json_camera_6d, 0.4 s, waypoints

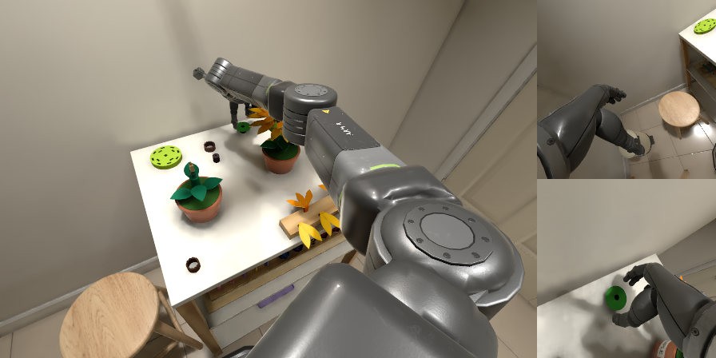R -89 -207 864, -4 67 74, 51 -63 59, 68, tips 15 5 125, 24 88 126, 6 88 126, -10 40 66, -21 39 59. L -478 165 190, -4 66 75, 60 61 -51, 96, tips 15 12 123, 21 -106 124, 4 -106 125, -13 -107 122, -28 -104 102. Base. Head -47 46. Camera 1366, 4 -67 -74
{"right": {"position": [-0.089, -0.207, 0.864], "rotation": [-0.862, -0.400, 0.312, 0.506, -0.626, 0.593], "gripper": 0.068, "thumb": [0.015, 0.005, 0.125], "index": [0.024, 0.088, 0.126], "middle": [0.006, 0.088, 0.126], "ring": [-0.010, 0.040, 0.066], "little": [-0.021, 0.039, 0.059]}, "left": {"position": [-0.478, 0.165, 0.190], "rotation": [0.797, -0.433, 0.422, 0.603, 0.612, -0.512], "gripper": 0.096, "thumb": [0.015, 0.012, 0.123], "index": [0.021, -0.106, 0.124], "middle": [0.004, -0.106, 0.125], "ring": [-0.013, -0.107, 0.122], "little": [-0.028, -0.104, 0.102]}, "base": [0.000, 0.000, 0.000], "head": [-0.815, 0.804]}

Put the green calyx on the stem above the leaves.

{"right": {"position": [-0.087, -0.207, 0.869], "rotation": [-0.854, -0.410, 0.321, 0.519, -0.626, 0.582], "gripper": 0.068, "thumb": [0.015, 0.005, 0.125], "index": [0.024, 0.088, 0.126], "middle": [0.006, 0.088, 0.126], "ring": [-0.010, 0.040, 0.066], "little": [-0.021, 0.039, 0.059]}, "left": {"position": [-0.478, 0.165, 0.190], "rotation": [0.797, -0.433, 0.421, 0.603, 0.612, -0.512], "gripper": 0.096, "thumb": [0.015, 0.012, 0.123], "index": [0.021, -0.106, 0.124], "middle": [0.004, -0.106, 0.125], "ring": [-0.013, -0.107, 0.122], "little": [-0.028, -0.104, 0.102]}, "base": [0.000, 0.000, 0.000], "head": [-0.814, 0.804]}
